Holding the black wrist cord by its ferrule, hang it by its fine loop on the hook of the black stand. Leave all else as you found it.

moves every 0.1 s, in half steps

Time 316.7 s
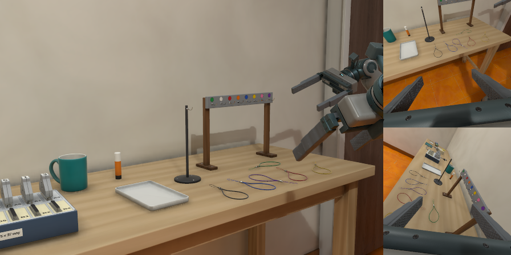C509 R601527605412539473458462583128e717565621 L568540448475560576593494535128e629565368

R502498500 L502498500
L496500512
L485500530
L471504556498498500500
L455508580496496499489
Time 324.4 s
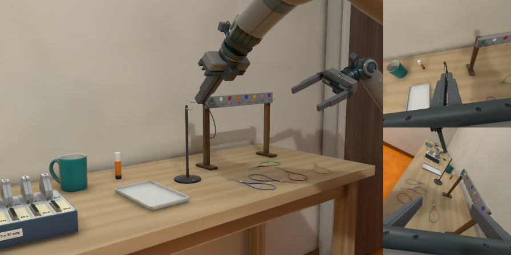C509 R601527605412539473458462583128e717564621 L507522542458568559581500558004e564455424

hold
hold
hold
hold
hold
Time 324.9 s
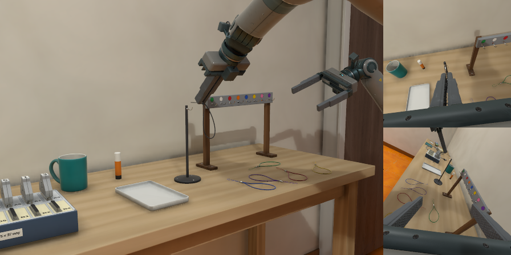C509 R601527605412539473458462583128e717565621 L507522542458568559581500558004e564455424

hold
hold
hold
hold
hold
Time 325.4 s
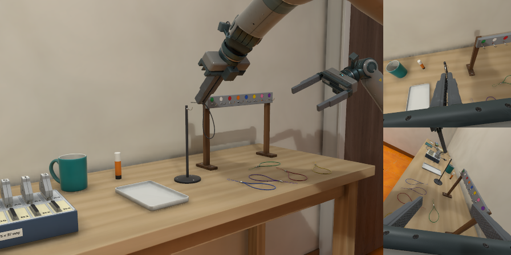C509 R601527605412539473458462583128e717565621 L507522542458568559581500558004e564455424

hold
hold
hold
hold
hold
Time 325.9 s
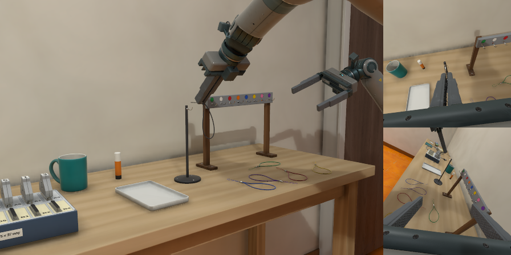C509 R601527605412539473458462583128e717565621 L507522542458568559581500558004e564455424

hold
hold
hold
hold
hold
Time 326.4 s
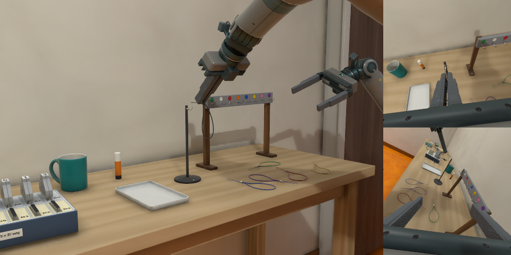C509 R601527605412539473458462583128e717565621 L507522542458568559581500558004e564455424

hold
L500504498
L499510494
L499520494
L501526496
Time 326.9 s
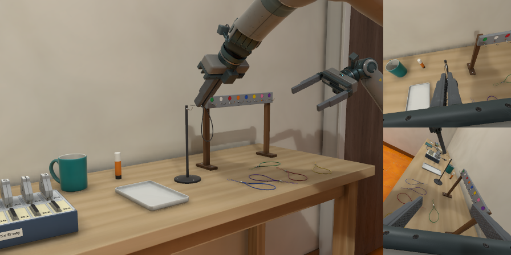C509 R601527605412539473458462583128e717565621 L507524541458569559581500558004e563456423

L502530500504498503500
L501532504505496505500
L499534506509498507500
L496534510513500510500
L492530515515500510500
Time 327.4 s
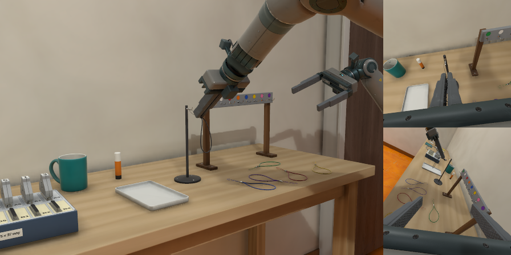C509 R601527605412539473458462583128e717565621 L506533542454563563581500559004e560462423

L491526519515500510500
L491520521513500510500
L489516521513500508500
L489510521511500508500
L489506519511500508500
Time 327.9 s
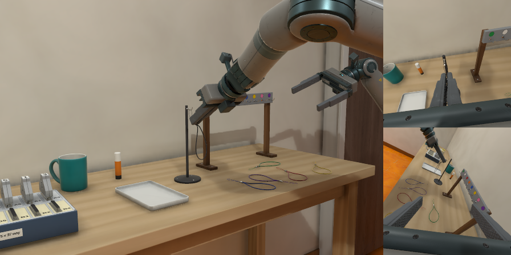C509 R601527605412539473458462583128e717564621 L503538547450554568580500559004e556473423

L494502511
hold
hold
hold
hold
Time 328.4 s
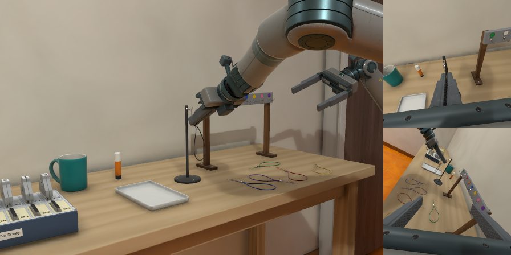C509 R601527605412539473458462583128e717565621 L502538548449551569580500559004e555477423

hold
L502496500500500500526
hold
hold
L504498501
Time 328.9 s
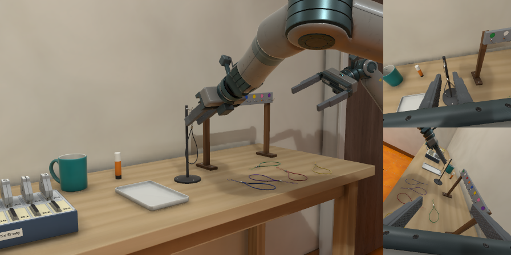C509 R601527605412539473458462583128e717565621 L502538548449551569580500559030e555477423

L504498499500500500532
L507498497
L510494489498500500540
L517490480496500497539
L530484462493500495536
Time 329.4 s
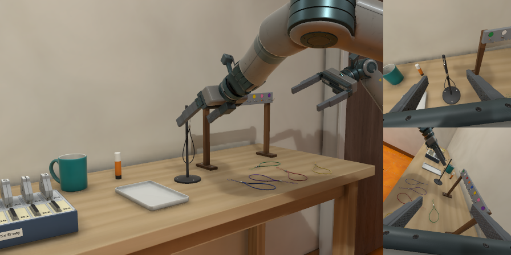C509 R601527605412539473458462583128e717565621 L504538546450553568580500559116e556476421

L545478442489500492500
L556474430487500490500e532464448
L556474428485500490500
L548478437487500492500
L540482452489500492500
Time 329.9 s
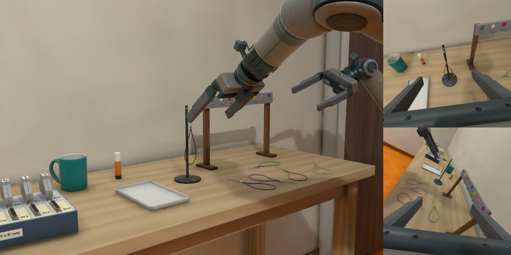C509 R601527605412539473458462583128e717565621 L514533531453562563580500559128e563471409

L527490468493500495500
L515494484
hold
hold
hold
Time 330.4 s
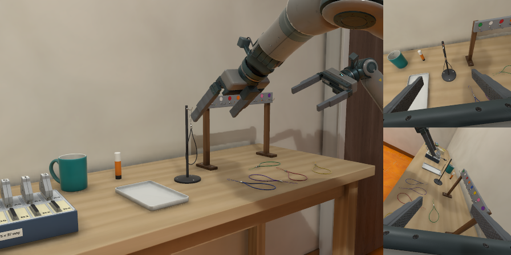C509 R601527605412539473458462583128e717565621 L517532529454564562581500559128e564470405

hold
hold
hold
hold
hold
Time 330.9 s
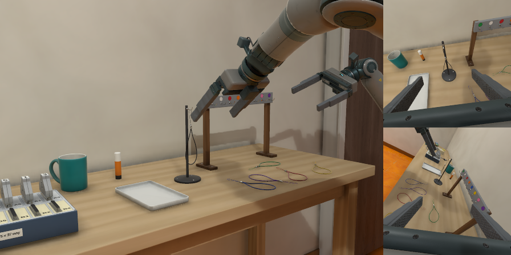C509 R601527605412539473458462583128e717565621 L517532529454564562581500559128e564470405

hold
hold
hold
hold
hold
